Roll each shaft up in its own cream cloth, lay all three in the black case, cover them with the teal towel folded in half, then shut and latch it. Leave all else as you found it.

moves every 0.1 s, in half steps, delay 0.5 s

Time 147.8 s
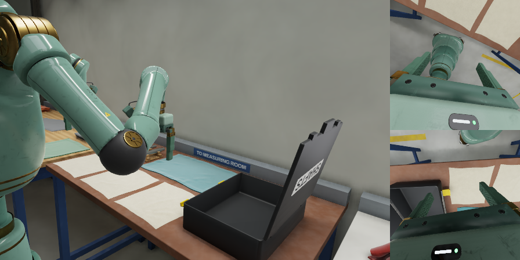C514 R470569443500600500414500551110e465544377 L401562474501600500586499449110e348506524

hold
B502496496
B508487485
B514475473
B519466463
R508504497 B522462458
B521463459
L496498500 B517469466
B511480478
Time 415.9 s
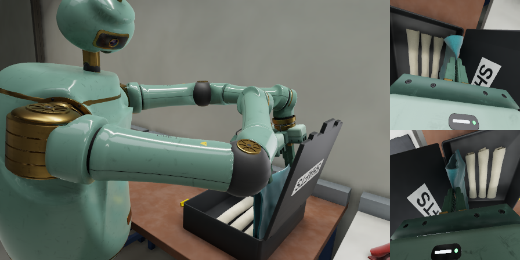C514 R552576419525597497426521563005e520540353 L578576451525597498574479437004e507525495

R473518522 L473520522
R471520521 L473520522
R471520521 L472520524
R472520524 L470520523499500502500
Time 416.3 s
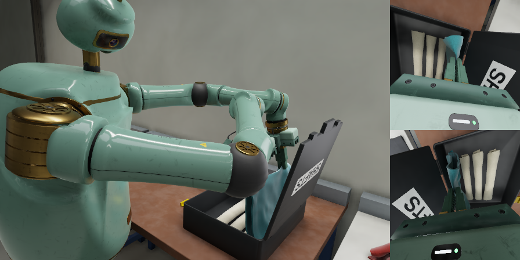C514 R547580423525597497426521563005e519542355 L574579455525597498574479437004e504527501

R472520524e493518521 L473520522
R473522522 L474522520
R474524520 L474524520
R474524520502500501500 L473524522
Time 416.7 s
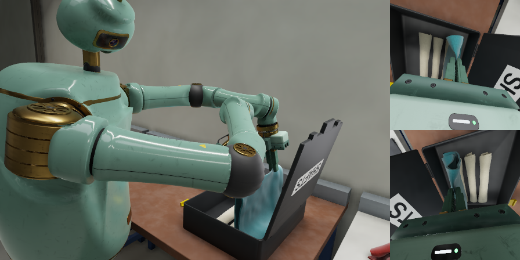C514 R541584428525597497426521563005e519543358 L568584460525597498574479437004e501529509

R474526520 L475526523
R474526520 L474526520502500501500
R474526520 L475526518
R476524519501500503500 L476524519501500503500
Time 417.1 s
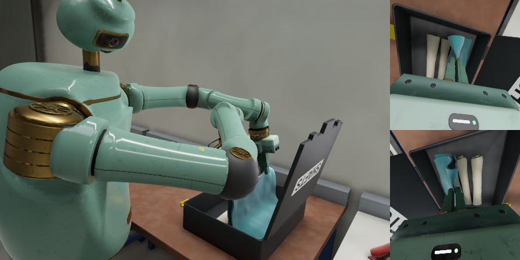C514 R536589433525597497426521563005e518547362 L563588464525597497575479437004e497531515

R477526518 L476526519
R477528518504500502500 L477528518501500503500
R480528517504500502500 L480528517
R481528515503500504500 L481528515504502502500
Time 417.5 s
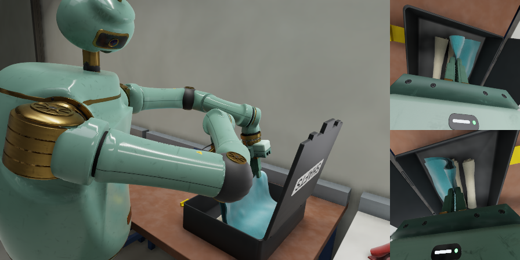C514 R531595437524597498425520564005e516550366 L557594469524597498575480437004e493533520

R482528513503500504500 L481528515504502502500
R481528515e486528509 L481528515503500504500
R482528513504500502500 L483528511503500504500
R485528512504500505500 L486528511503500504500
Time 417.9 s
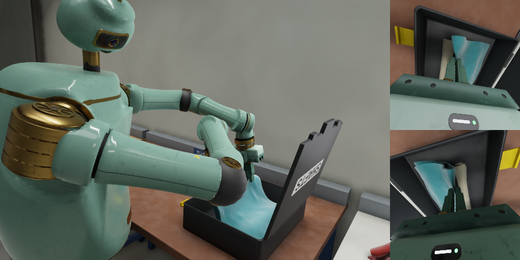C514 R526601441523597499425518564005e514554369 L553600473522597499575482437004e490536524

R488526510504500505500 L488526510504500505500
R489524508504500505500 L488524510504500505500
R490522506 L490522506504500505500
R491520504503500504500 L493520505
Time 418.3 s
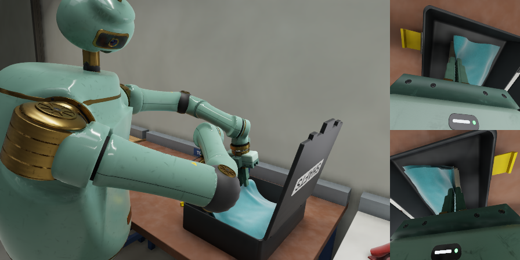C514 R522607444521598501425515564005e512559371 L549606476520598501575485436004e488538526

R495512504 L494512503504500502500
R496508503504500502500 L496508503
hold
hold
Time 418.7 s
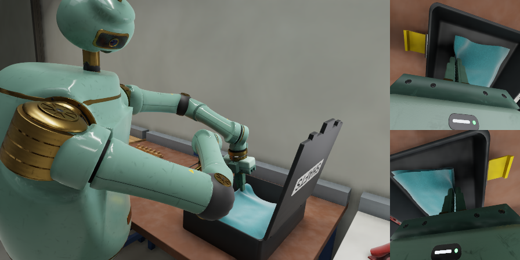C514 R520613446517598504424511565005e510563372 L547612478517598503576489436004e487541526

hold
L497500501
R498502499 L497502501501500503500
R497504501499500502500 L497504501
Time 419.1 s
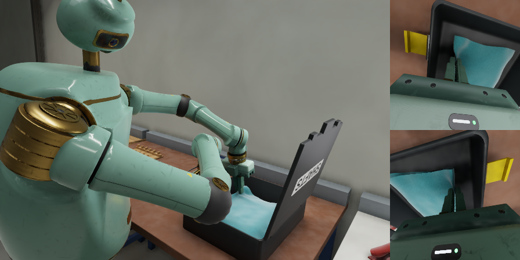C514 R519615447516599505424509565005e509566372 L546615479516599505576491436004e487542526

R496506503501500503500 L496506503
R495508504502500501503 L494508503502500501510
R496506503502500501500 L494506503502500501504
R495504502502500501509
hold
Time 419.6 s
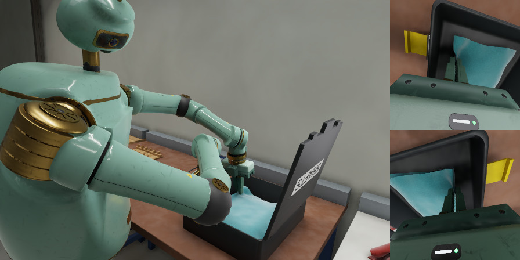C514 R519616447516599505424509565005e508566372 L546615479515599505576492436004e487542525

R497500501 L497500501500500500508
hold
hold
hold
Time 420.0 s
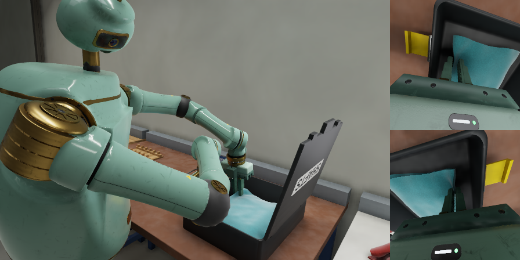C514 R518617448515599506424507565005e508567372 L545617480515599506576493436006e487543525

hold
L500498500
hold
hold
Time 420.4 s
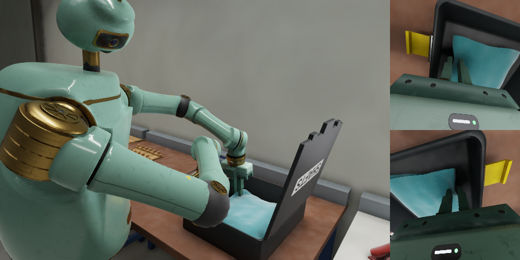C514 R518617448515599506424507565014e508567372 L545617480514599506576493436014e487543526

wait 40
R498498499500500500506 L498498499500500500506
R498496499 L498496499
R498492499 L500492500
R499486502 L500486500
R499478502 L500478500
R500472500 L497472501
R498470499 L497470501
R498466499 L498464499
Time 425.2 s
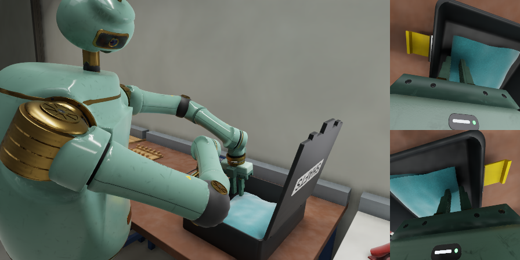C514 R518617448515599506424507565020e508567372 L545616480514599506576493436020e487543526

R498458499 L500458500
R498454499 L500454500
R500452500 L500454500
R500460500e506478505 L499460497
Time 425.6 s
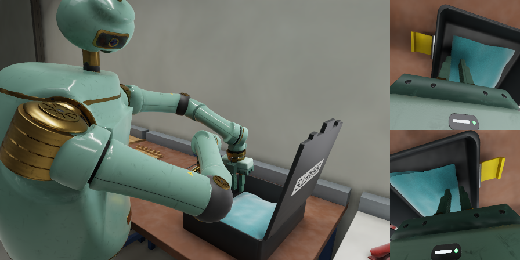C514 R518612448515599507424507565020e509565372 L545612480515599506576493435020e487541526

R498472499 L499472497
R498486499 L500484500
hold
hold
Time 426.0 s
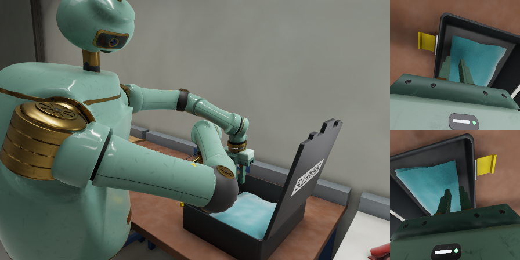C514 R518604448515599507424507565020e511560372 L545603480515599506576493436020e486536527

hold
hold
R501498498 B500500501
R503498495500502500500 B499500503
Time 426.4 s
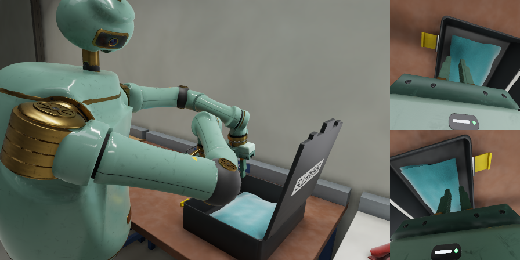C514 R518599448515599507424507565020e513556373 L545598480515599506576493435020e486533528

R505500491 B499500506
R506500489500504500500 B499499508
R509500487500504500500 B498499511
R511498483500506500500 B497499513
R512498481500506500500 B497499515
R513498480498506499500 B497499517
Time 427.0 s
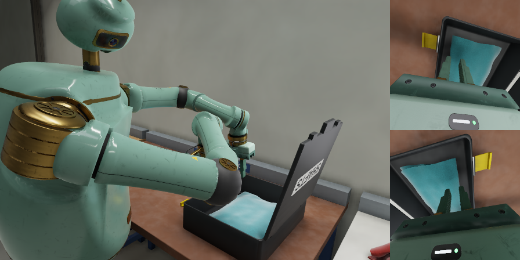C514 R518599448514599507424507565020e513556373 L545598480514599506576493436020e486533528

R517500475498508499500 B497500518
R517500475500508500500 B496499519
R518500473500508500500 B496499521
R517498471500510500500 B496499523
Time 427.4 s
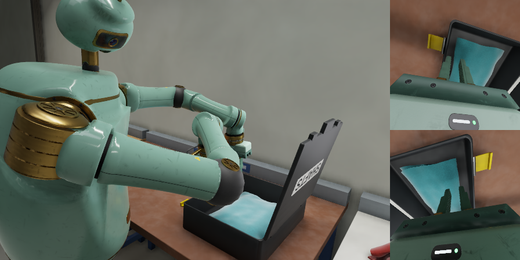C514 R518599448514599507424507565020e514556373 L542598484514599507578493438020e481533529

R520498470500510500500 B495499524
R520500470500510500500e506504471 B495499524
R521498468500510500500e506506471 B496499524
R521500468500510500500 B496498525
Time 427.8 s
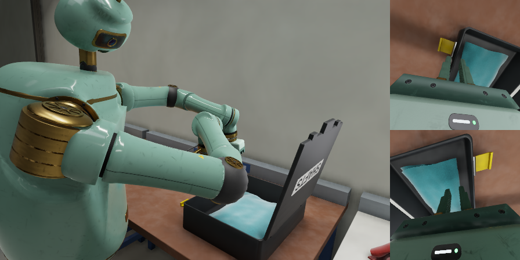C514 R518599448515599506424507565020e516555373 L536598490514599507581493442020e474533532

R520500470499510502500 B495498524
R520498470500510500500 B495499523
R517498471500508500500 B496499523
R518500473498508499500 B496499522
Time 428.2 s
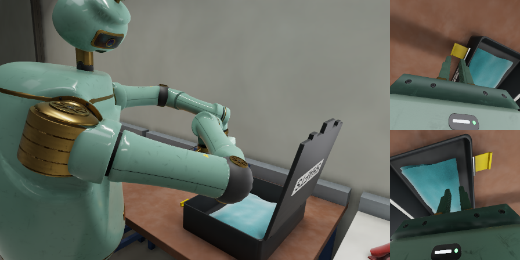C514 R518599448515599506424507565020e518555373 L528598497513599508585493448020e463533535

R520500474498508499500 B496499521
R516500474500508500500 B496499520
R512498477500508500500 B496499518
R514500478500506500500 B497499516
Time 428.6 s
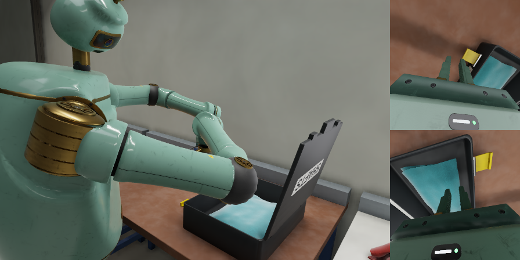C514 R518598447514599506425507565020e521555373 L520598503513599509589493454020e452533537

R514500482500504500500 B498499514
R512500486500504500500 B498500512
R506498488500504500500 B498500510
R503498490500504500500 B498500507
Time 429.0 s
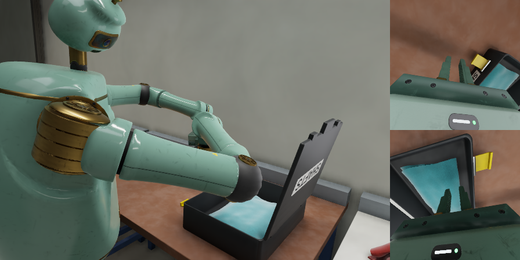C514 R518599448515599506424507565020e523554374 L512598509512599510591493460020e443533538

R504500493 B499500505
hold
hold
hold
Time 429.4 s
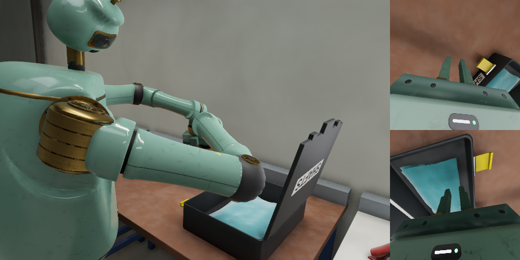C514 R518599448515599506424507565020e524554374 L507598512512599511593493464020e436533538

hold
R501494498501496498500 L501502498499502497500
R504490497499492497503 L505506498496504495500
R507484495498484495500 L511510497491506491500
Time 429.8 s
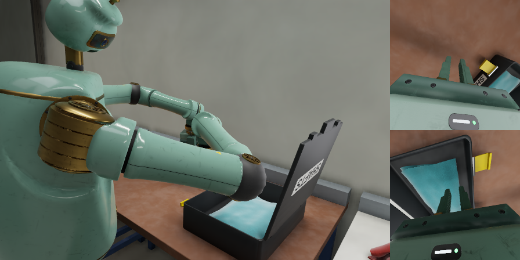C514 R518599448515599506424507565020e525553374 L505598513512599511593493465020e434533538

R508476493498478495500 L514514494488510485496
R511470492499472493500 L517516493485514481500
R513466493498468490500 L520520492481514479492
R514464491497466489500 L522522491480514478500
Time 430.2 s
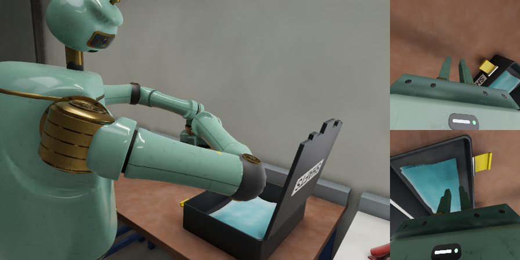C514 R518598448515599507424507564020e525553374 L505598513512599510593492465020e433533539

R514464491496466491500 L522520491482516477500
R515464492497466492500 L522518491482516477500
R515464492498466490503e503496486 L521520490481516476496
R514466491498466490500e502498488 L521520490481516476500
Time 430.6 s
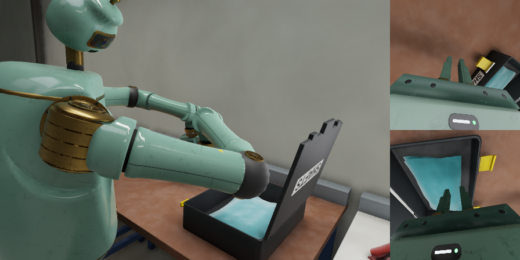C514 R520594447518598508415511552023e526551372 L508601512522598501589481459016e430538540

R514466491498466490500e503494490 L520518492481516476500
R514464491498466490500e505494487 L521518490481514479500
R514464491497466489500e504494488 L521518490481514479494
R514464491497466489500 L520516492483514480500
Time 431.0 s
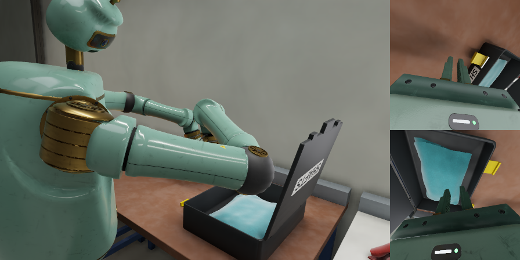C514 R523586445522597511406518529023e527548370 L513606511536592485580462454012e425544541

R513464493498466490500 L515512497485510481500
R514464491498466490500 L509510496489508486500
R514464491498466490503 L506506497493506492500
R513464493498466490500 L504502497
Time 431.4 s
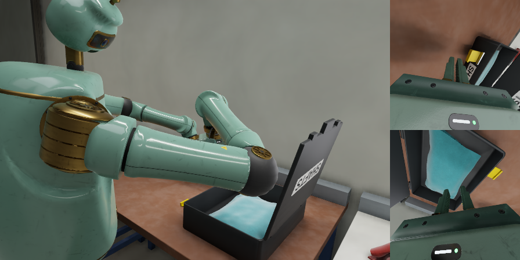C514 R526579443526595516403525504026e528547367 L517610509547583468567444452006e422550540

R513466493497466492500
R514464491496466491500
R514464491497468489500e499502493
R513464493498468490500
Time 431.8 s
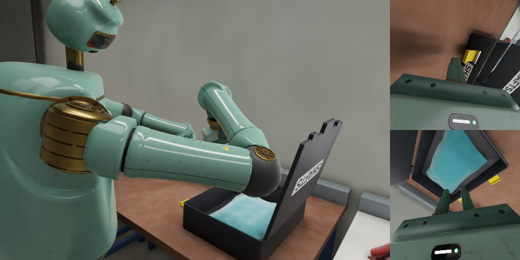C514 R529572442528594521407532480026e529546364 L521613508553572456555431454000e421556538

R514466491498466490500
R519466490496468487500
R524466488495470484500
R531466487496472482500
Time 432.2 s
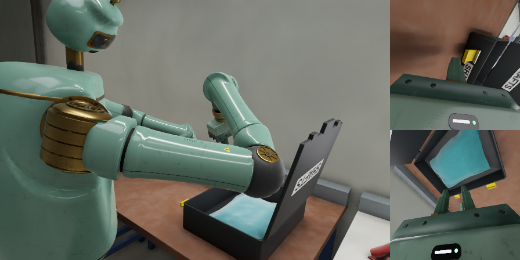C514 R532564440528592526418537456029e529545362 L521613507554571454554429454000e421557538

R535466484495472479500
R538466484495472479500
R537466485493472478500
R537468485493472478500e501496494
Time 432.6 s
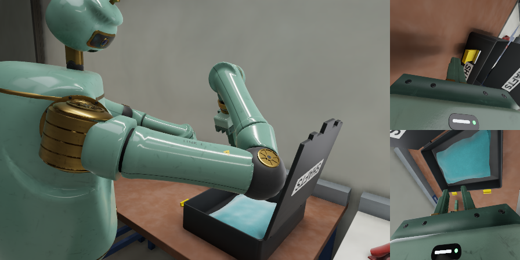C514 R536557438528591531434542438029e529545360 L521613507554571454554429454000e421557538

R537466485493472478500e501498494
R538466484495472479500e500504496
R537466485495472479500e498508499
R537466485496474478500e500502496
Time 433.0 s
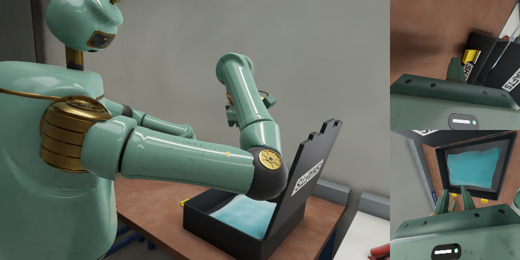C514 R543550435534588534455547424029e529545358 L521613507554571454554429454000e421557538

R534466486496474478500e500498491
R537466485493472478500
R537466485493472478500
R537466485493472478500
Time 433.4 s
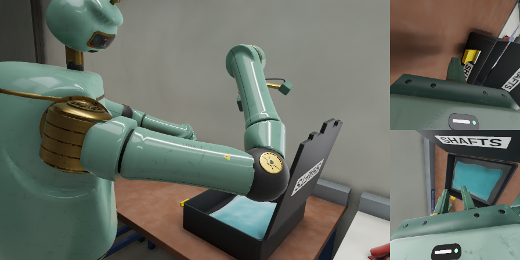C514 R551543432539584538479548415029e529545357 L521613508554571454554429454000e421557538

R537466485496472478500
R535466484496472478500
R535466484494472477500
R537466485493472478500
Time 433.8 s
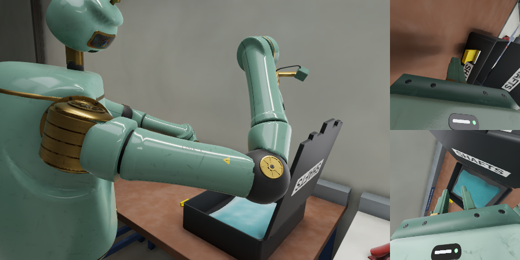C514 R559536429544579543505546411029e529545356 L521613508554571454554429454000e421557538

R535472484493474478500
R535480480496474478500
R537490476496474478500
R539500473495474479500e495520509
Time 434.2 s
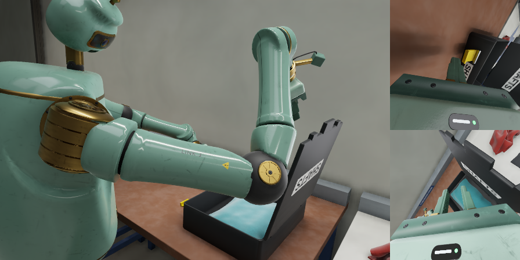C514 R567529426546574549530539413029e529546358 L521613508554571454554430454000e421557538

R538508470493474478500
R535512471494476481500
R529512474495480484500
R521508481497486487500
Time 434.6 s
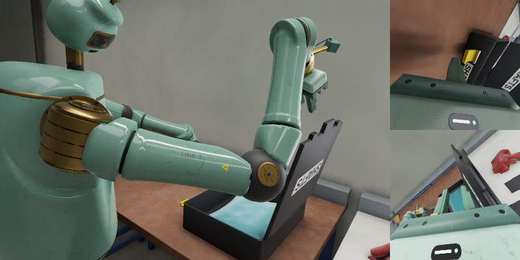C514 R575523422546569555552529420029e529547360 L521613508554571454554429454000e421557538

R513504489499492493500
R505502494499496497500
hold
hold
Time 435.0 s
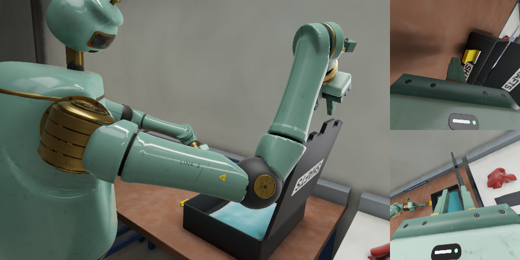C514 R583525416545565561570517430029e528550361 L521613508554571454554430454000e421557538

hold
R499502502
R500506504500500500497
R502512505
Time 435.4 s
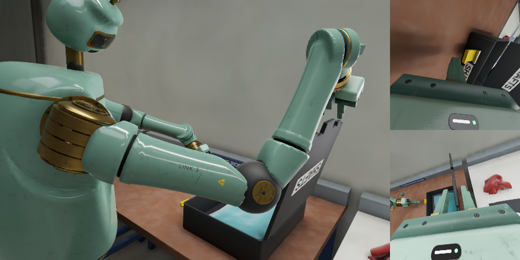C514 R586526414544564563576512436029e528552360 L521613508554571454554430454000e421557538

R503516508
R502520510
R503522511502500501497
R503522511
R504520509
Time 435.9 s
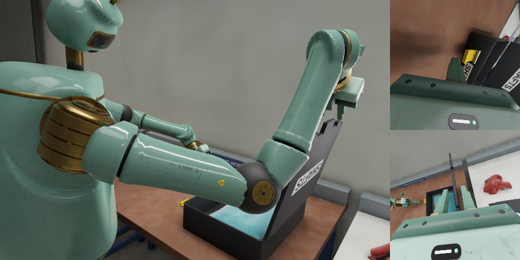C514 R586527414544564563576512436026e527552360 L521613508554571454554430454000e421557538

R501516507
R500510504
hold
hold
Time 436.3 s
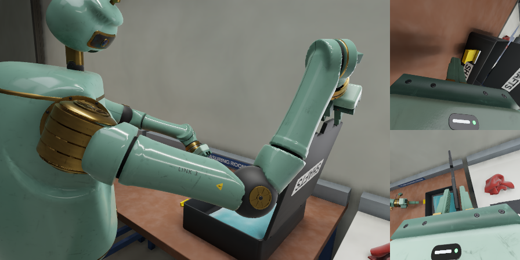C514 R587531416544564564576512436023e526555361 L521613508554571454554430454000e421557538

hold
R494498503
R489496508497500496500
R481494515494500495500e497504514
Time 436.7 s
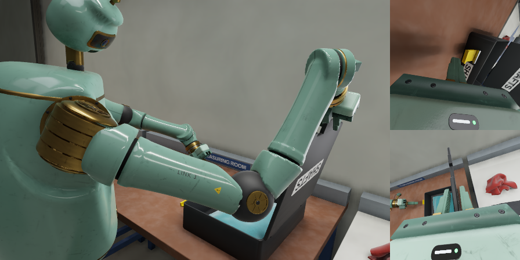C514 R588535418543564564576512436023e526557362 L521613508554571454554430454000e421557538

R473494522491500491500
R465494529490500488500
R460494533489500486500
R455496535488500485500
R450498540486500484500
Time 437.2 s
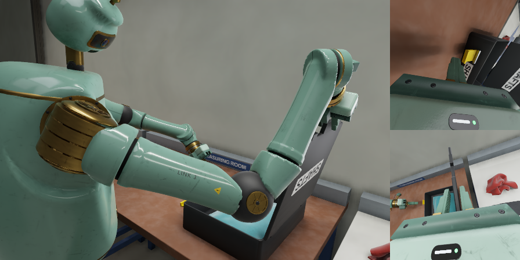C514 R587535419544564563576511436023e525558362 L522613507554571454554430454000e421557538

R445502546484500483500e492508528
R443506549483500480500e490508533
R440510550481500479500e490510533
R438514551480500478500e489510535
